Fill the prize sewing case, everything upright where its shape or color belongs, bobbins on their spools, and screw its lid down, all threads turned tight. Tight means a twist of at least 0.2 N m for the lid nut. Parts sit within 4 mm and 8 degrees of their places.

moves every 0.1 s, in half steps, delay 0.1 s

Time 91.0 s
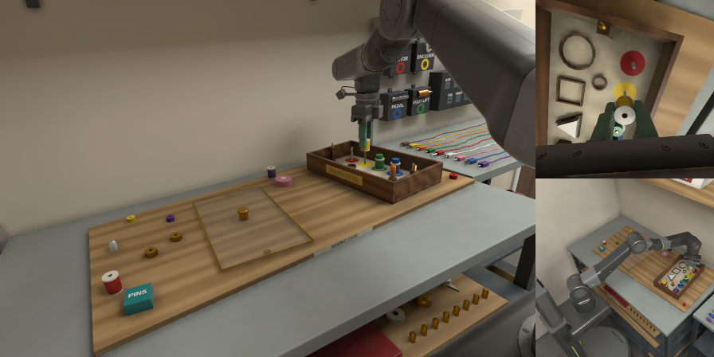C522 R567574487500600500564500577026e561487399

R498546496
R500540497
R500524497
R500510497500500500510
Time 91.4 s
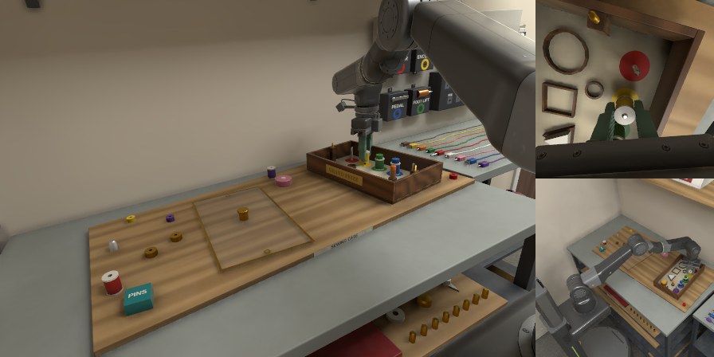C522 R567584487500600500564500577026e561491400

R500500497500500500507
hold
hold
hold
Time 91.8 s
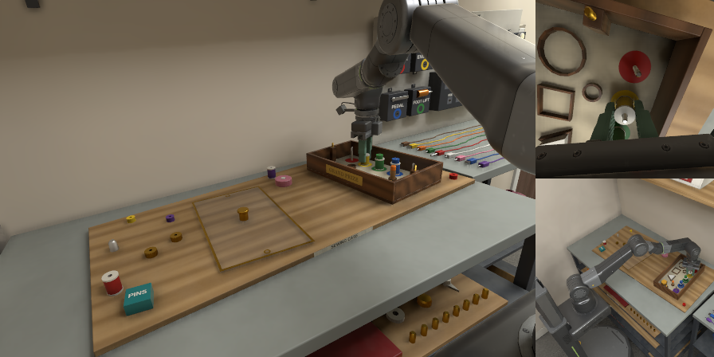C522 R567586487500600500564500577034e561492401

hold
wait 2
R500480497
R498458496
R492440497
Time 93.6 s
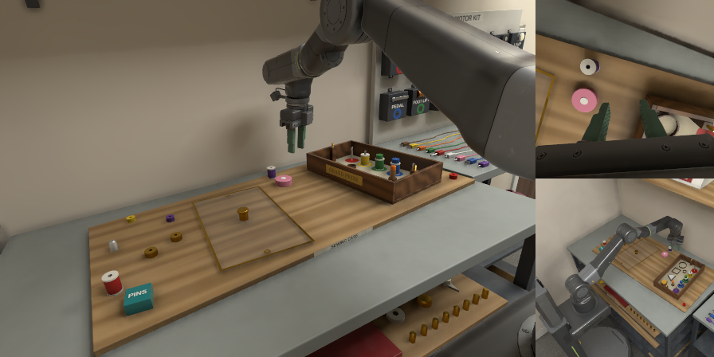C522 R509571483492599507564500577040e535486392

R405512489504500505500
R439518493
R471518496
R492512497500500503500
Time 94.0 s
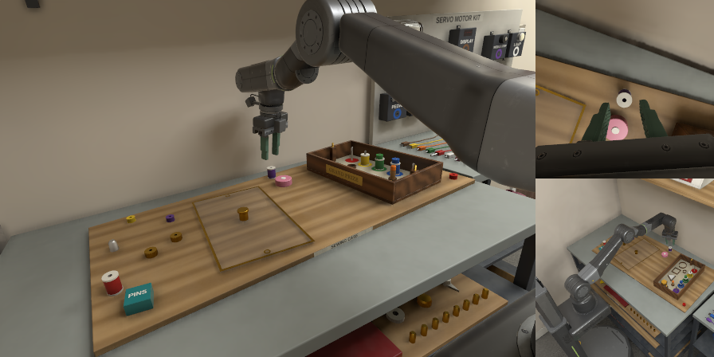C522 R492575481490599508564500577040e525493390

hold
hold
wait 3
R503500500
hold
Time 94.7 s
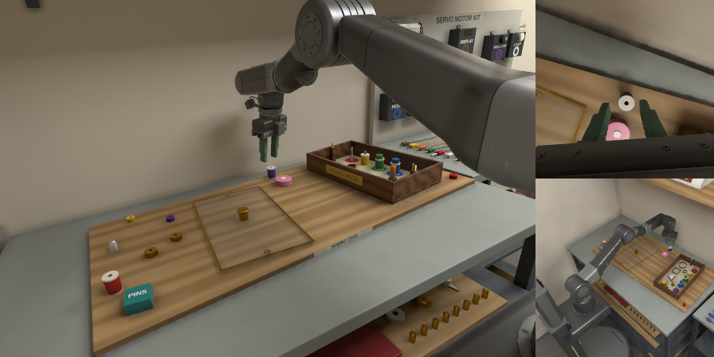C522 R491576481489599509564500577040e525494390

hold
R502498497
hold
hold
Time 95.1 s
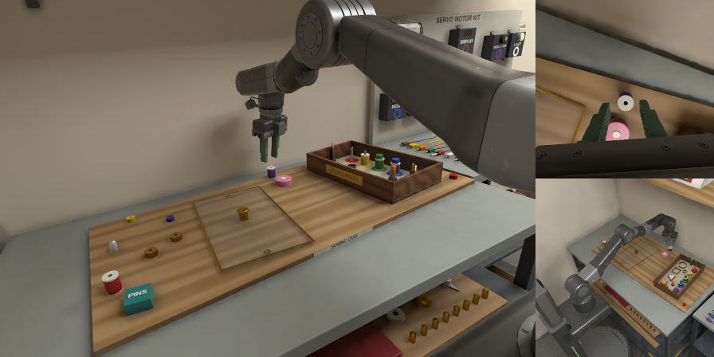C522 R492576481489599509564500577040e525494390

R502508497
R505518496
R505534496
R502542497
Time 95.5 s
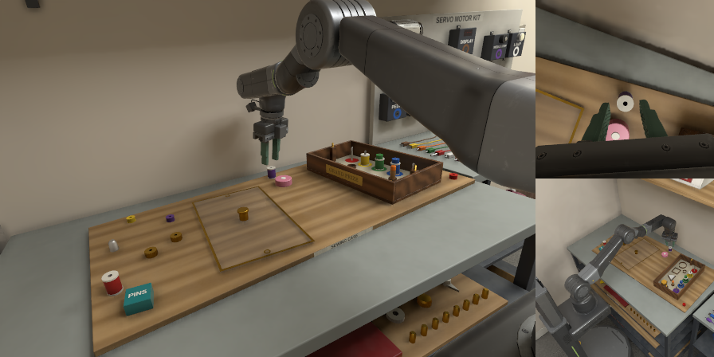C522 R492579481489599509564500577040e525495390

R501538498
R501524498
R501514498
hold
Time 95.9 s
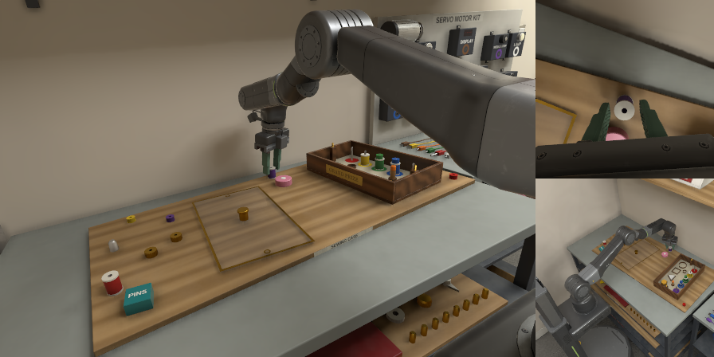C522 R492586481489599509564500577040e524498392

R501500498
R501498498500500500482
hold
hold
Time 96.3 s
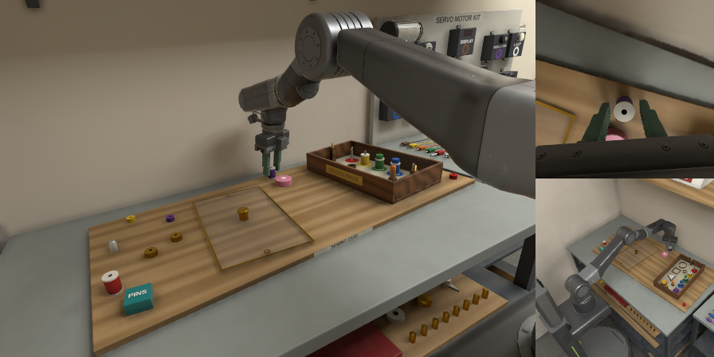C522 R492587481489599508564500577040e524499392

hold
hold
hold
R500478497
R502456497
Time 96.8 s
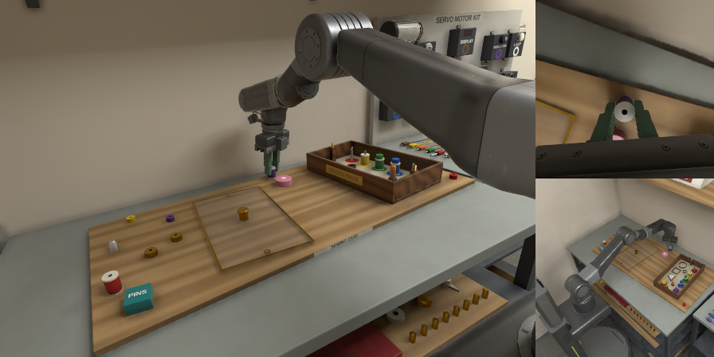C522 R492587481489599508564501577026e524499392

R506440495
R516436494
R538444488
R564460479
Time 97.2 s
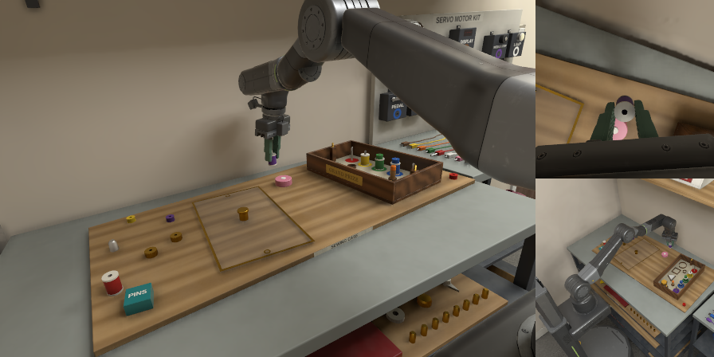C522 R495574481489599509564500577026e526492390

R589476472
R606486468
R618492466
R620492463
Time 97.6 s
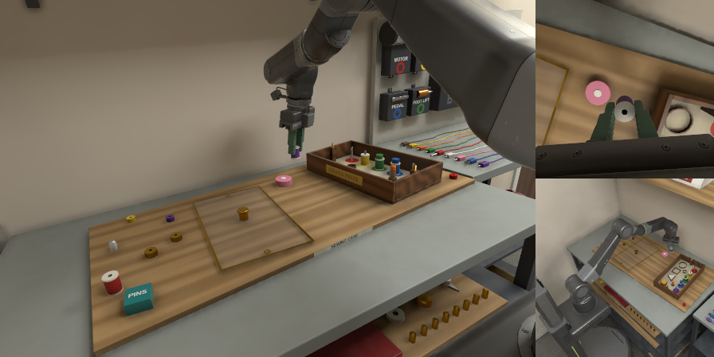C522 R515570474489599509564501577026e536475386

R620494463
R620494463
R620494463
R620492463
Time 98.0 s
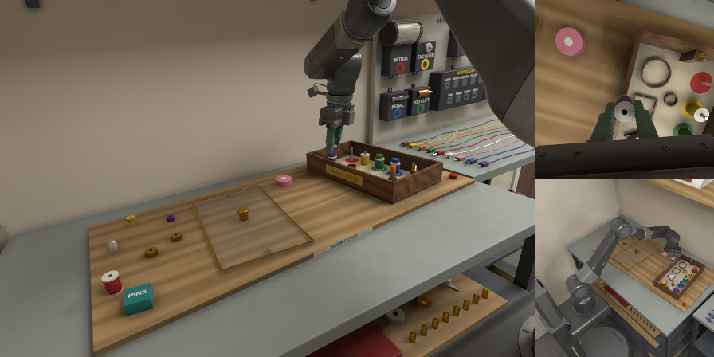C522 R541569466489599509564501577026e549463382

R620492463
R620494463
R619494464
R614496464
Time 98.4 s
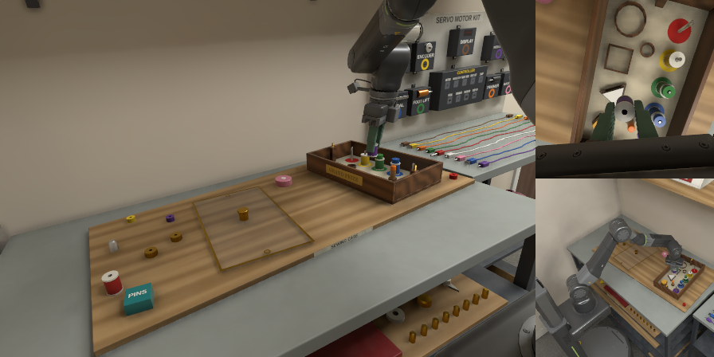C522 R567568458489599509564501577026e563456379

R602500467
R586506473
R553514481
R521520491501500498500
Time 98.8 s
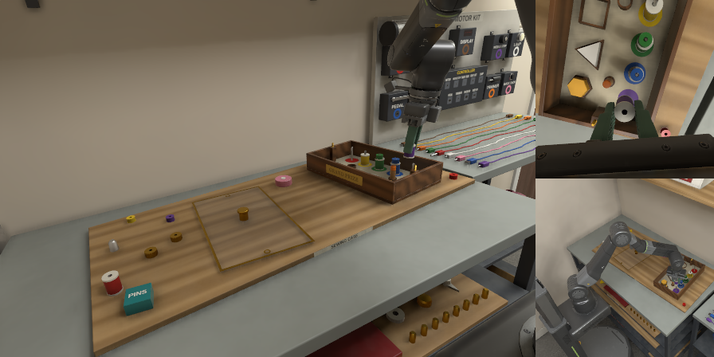C522 R588569452489599508564501577026e575453376

R505514496
hold
hold
hold
hold
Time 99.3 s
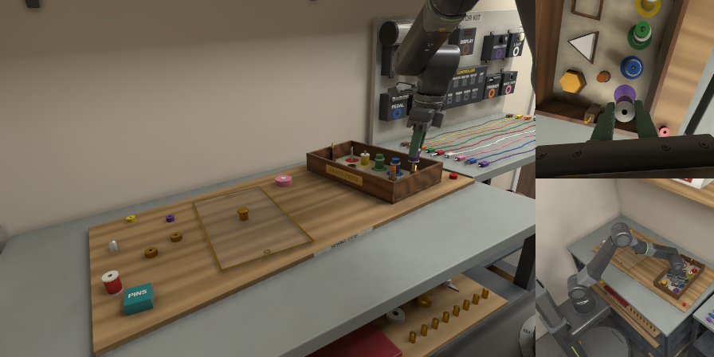C522 R589571451489599509564500577026e576454377

hold
R497498498
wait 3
R500504497
R501512496
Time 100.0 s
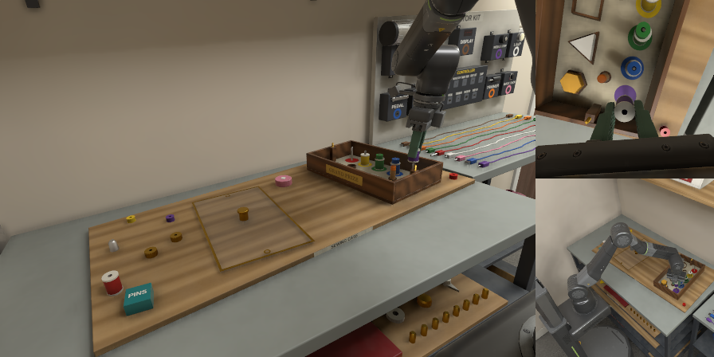C522 R589572451489599509564500577026e576454377

R501518496
R500522497
R498532499
R498540499
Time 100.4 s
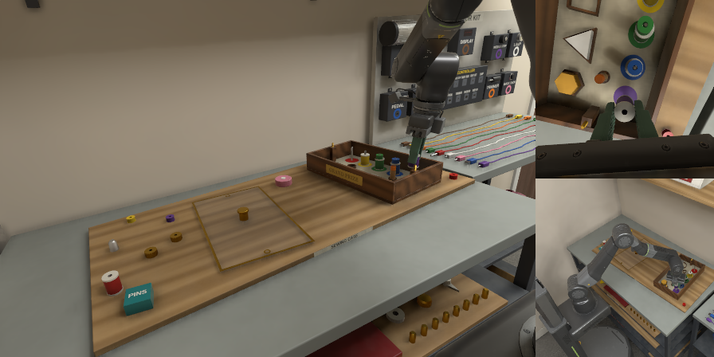C522 R589576451489599509564500577026e576455379

R500538497
R500530497
R500516497
R500506497500500500510
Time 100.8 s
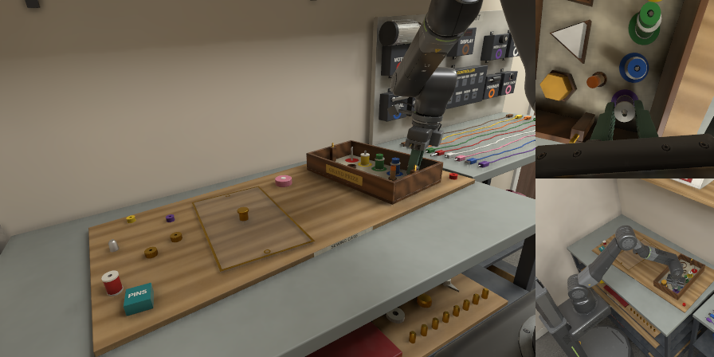C522 R589584451489599509564500577026e576460383

R500500497500500500507
hold
hold
hold
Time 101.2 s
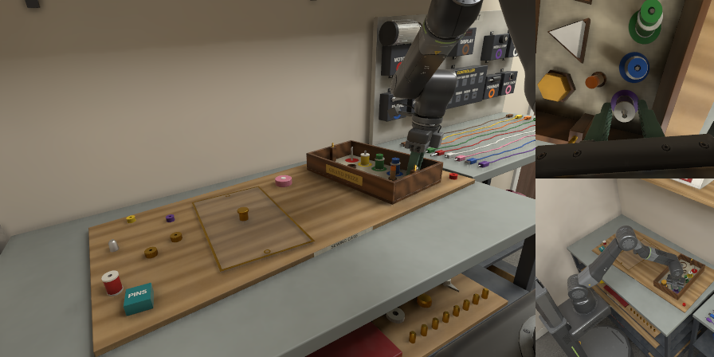C522 R589585451489599509564500577036e576460383

hold
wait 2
R498480499
R497460498
R493444495
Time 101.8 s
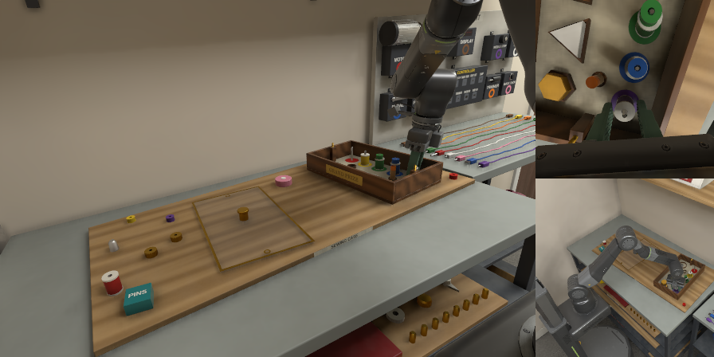C522 R589584451489599508564500577033e576460383

R485442494500500500503
R463452490
R436466486498500499506
R410482482
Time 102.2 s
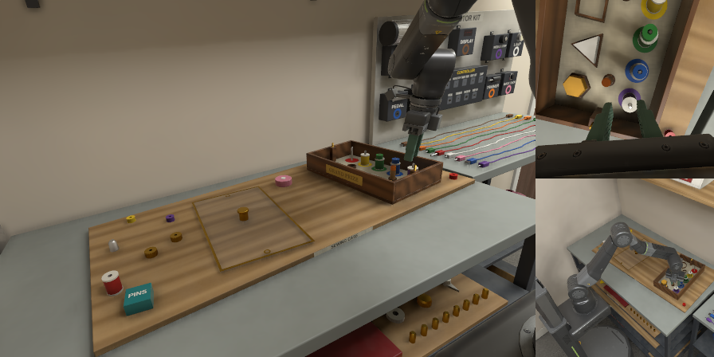C522 R585572450489599509564500577033e574453377

R393492478500500497500
R387498476500500497500
R384500474497500498500
R383500475
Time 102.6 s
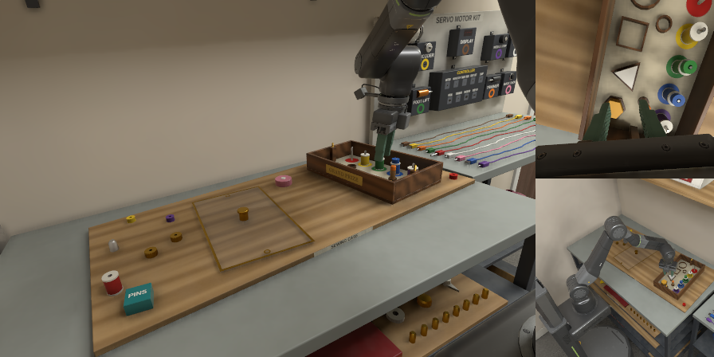C522 R563570447491599508564500577039e562450373

R383500475498500499500
R384500476498500499500
R384500476498500499500
R381500477498500499500
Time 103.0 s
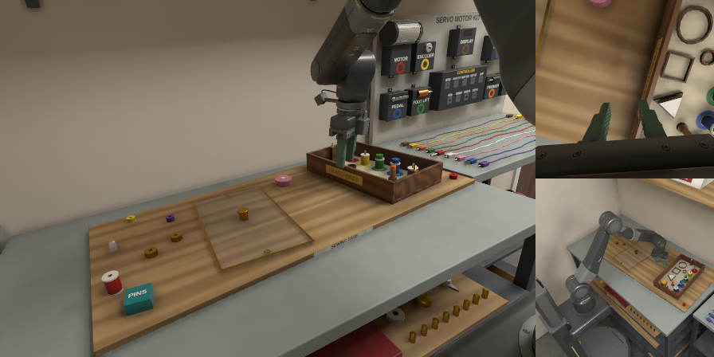C522 R538570442493600506564500577039e548450370

R383500475498500499500
R384500476498498499500
R384500476498498499500
R384500476498500499500
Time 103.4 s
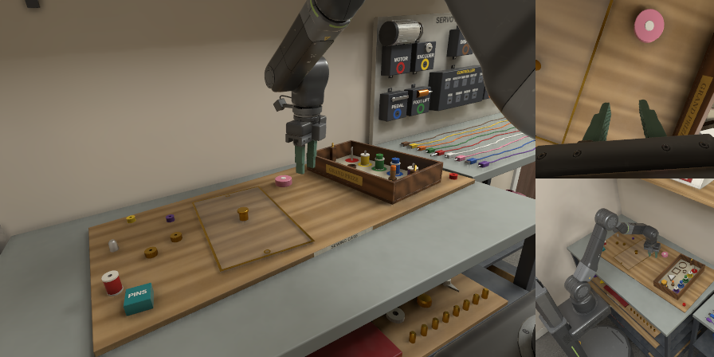C522 R512571438494600505564500577039e535453366

R384500476498500499500
R386500478498500499500
R385500479498500499500
R384500476498500499500
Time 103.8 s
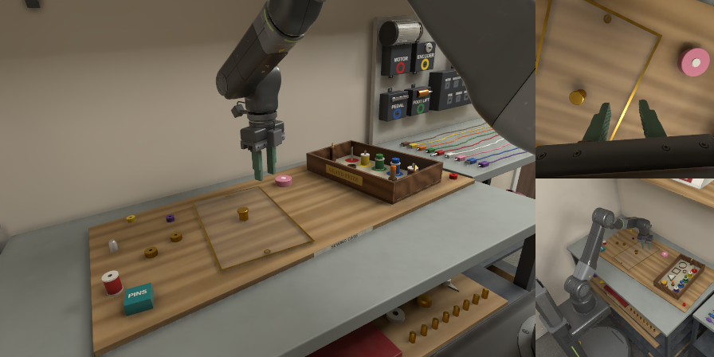C522 R486571433496600503563500577039e521458364

R384500476498500499500
R386500478498500499500
R386500478498500499500
R384500476498500499500
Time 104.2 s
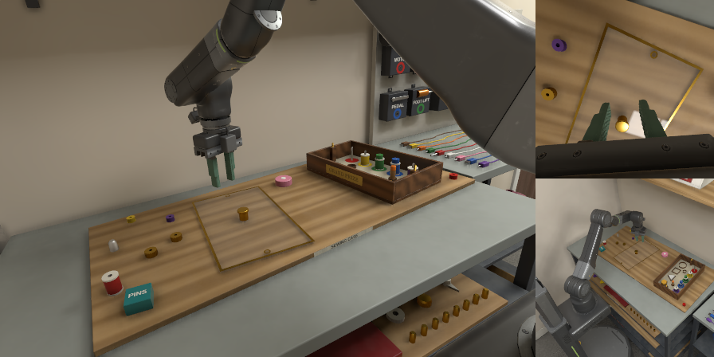C522 R460571429498600502564500577039e508468361

R387502476498500499500
R399506480498500499500
R414510483
R447516489
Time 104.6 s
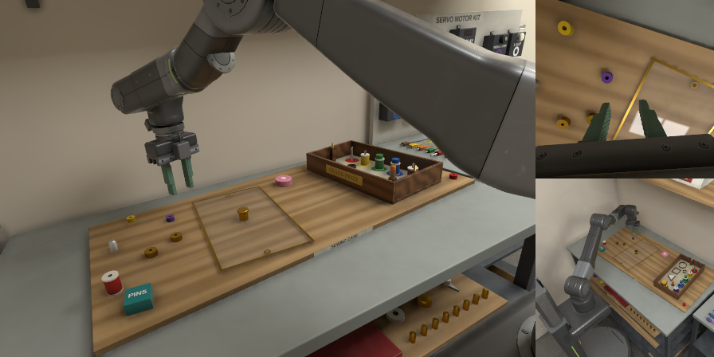C522 R435572424500600501564500577039e494483359

R475518494500500500500
R494510498
hold
hold
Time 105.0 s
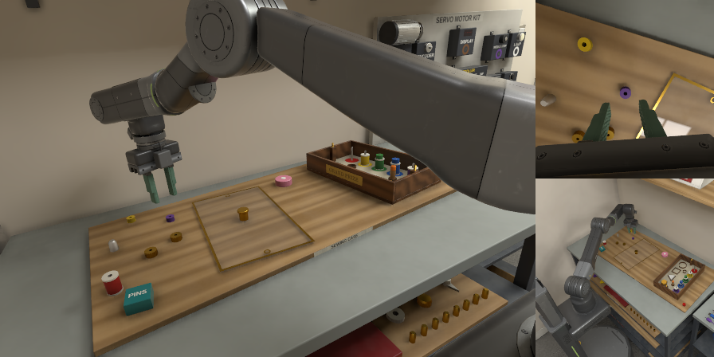C522 R427576423501600500564499577039e489492359

hold
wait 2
R504498501
R506498502
hold
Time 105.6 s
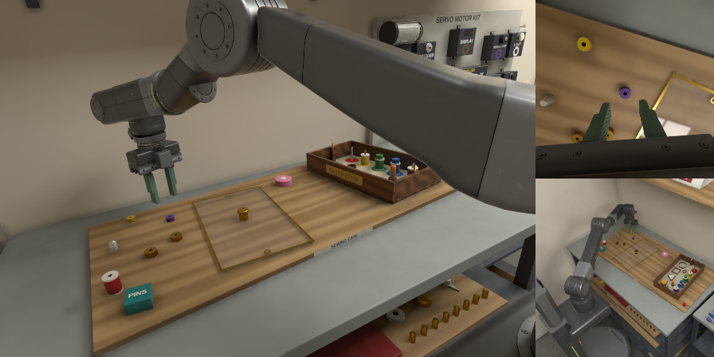C522 R428576423500600500564500577039e490492359

hold
hold
R503510500499500502494
R503526500
R503546500500500500500
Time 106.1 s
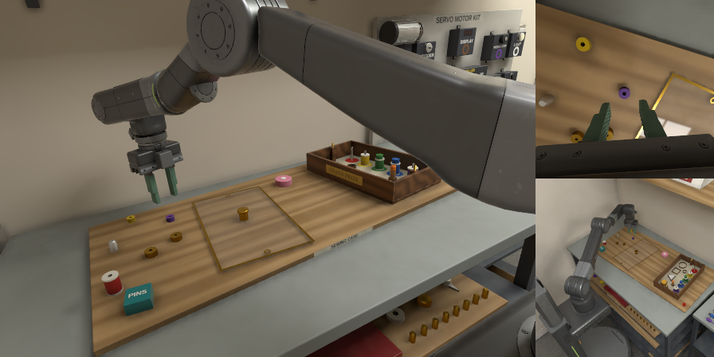C522 R428577424500600500564500577039e490492359

R501556498
R501550498
R503532500
R503516500
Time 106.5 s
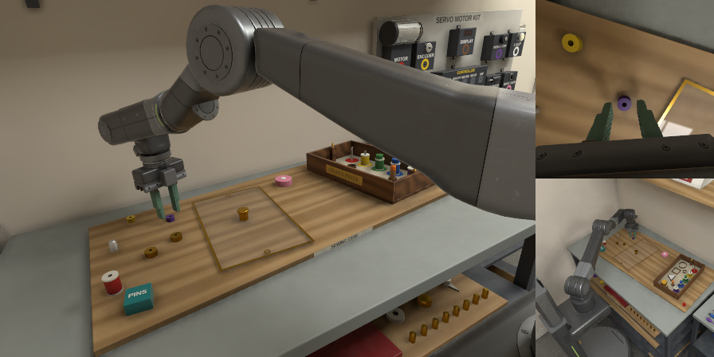C522 R428588424500600500564500577033e488498360

R503506500
hold
R501498498500500500480
hold
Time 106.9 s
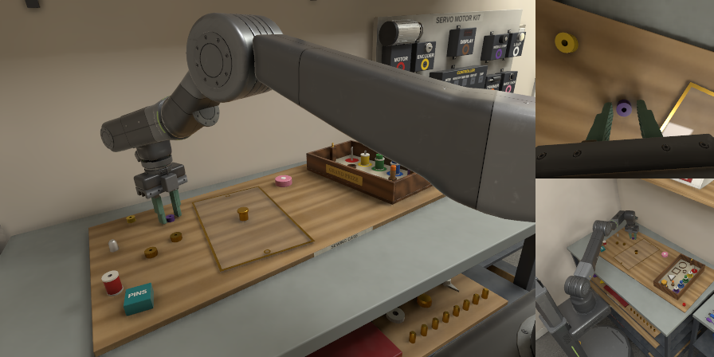C522 R428591424500600500564500577033e488500360

hold
hold
hold
hold
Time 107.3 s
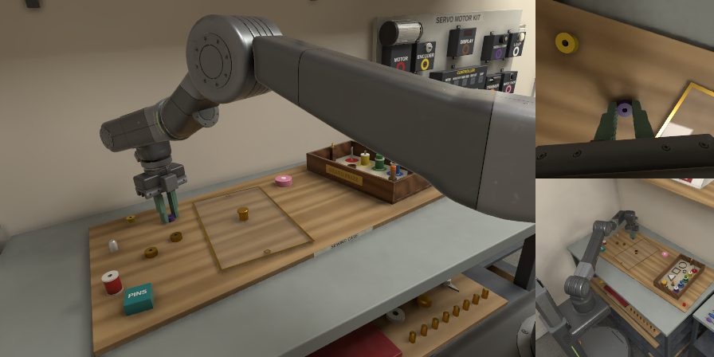C522 R427591424500600500564500577020e488500360

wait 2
R506484499
R514472500
R540468506
R571474511
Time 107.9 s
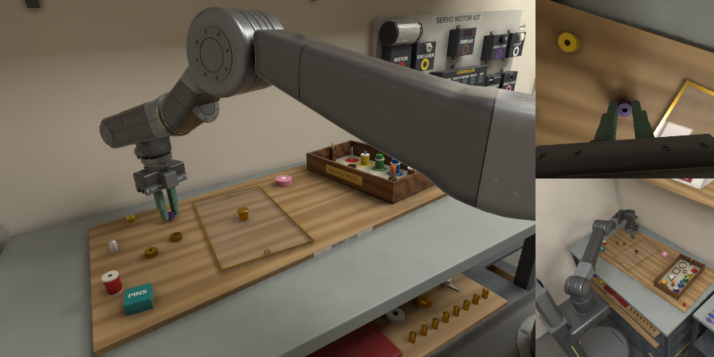C522 R428588424500600500564500577020e489497360

R598478518
R615482521
R623484521
R623484521
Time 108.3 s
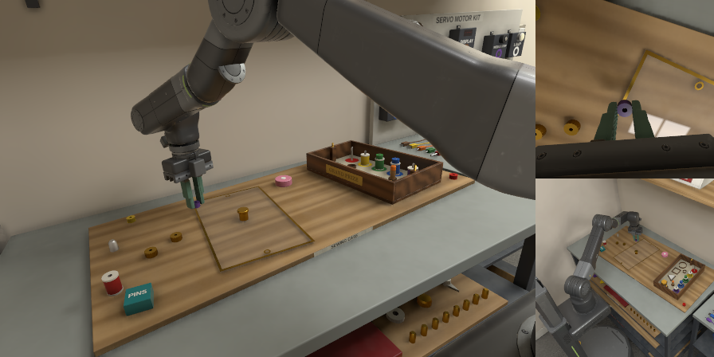C522 R448583427500600500564500577020e499481362

R621484520
R621484520
R621486523
R621486523
